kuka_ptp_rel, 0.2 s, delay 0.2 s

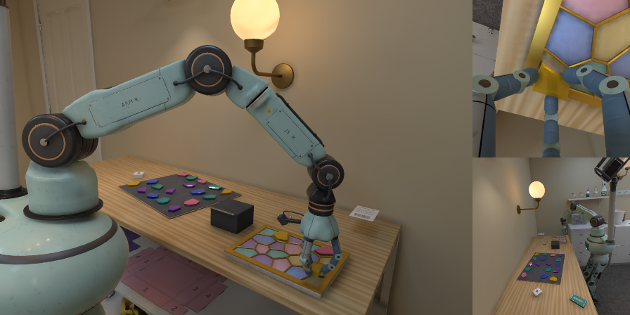R joints 55 57 76 4 46 -49, 342 -502 58, -1 1 -100, 99 -16 -1, 32, tips 0 -25 146, 21 11 146, -20 12 146. Torso joints 321. Base. Camera -320 -722 493, 79 57 -23, 59 -81 2

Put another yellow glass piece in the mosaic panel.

PTP_REL {A1 -0.07, A2 1.23, A3 -0.75, A4 -0.05, A5 -0.24, A6 0.33}
GRIP(17.1)
